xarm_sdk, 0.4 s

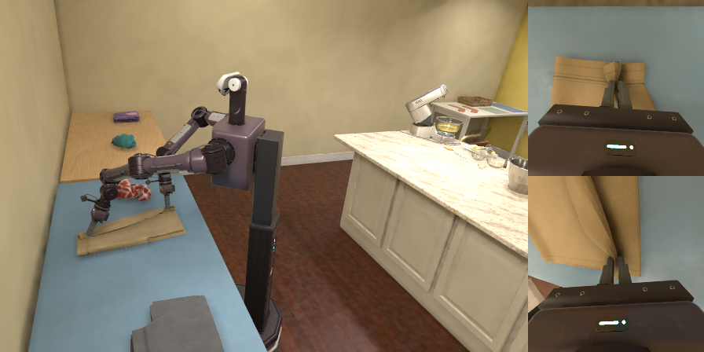R 436 -69 826, -23 28 -93, 61 -71 -36, 7. L 653 279 830, 27 46 -85, 64 -75 -20, 6. Base. Camera -391 1488 1846, 18 -89 -42, -97 -24 8
right.set_servo_cartesian([435.9, -69.4, 826.3, -158.8, -0.1, 40.4])
right.set_gripper_position(58)
left.set_servo_cartesian([653.2, 278.7, 830.0, -166.6, -29.5, 33.8])
left.set_gripper_position(47)
base.move(0.0, 0.0, 0.0)

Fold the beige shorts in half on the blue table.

right.set_servo_cartesian([438.3, -73.1, 826.3, -165.4, 0.1, 40.4])
right.set_gripper_position(274)
left.set_servo_cartesian([657.1, 276.6, 829.4, -170.4, -29.2, 35.7])
left.set_gripper_position(279)
base.move(0.1, -0.1, 0.0)
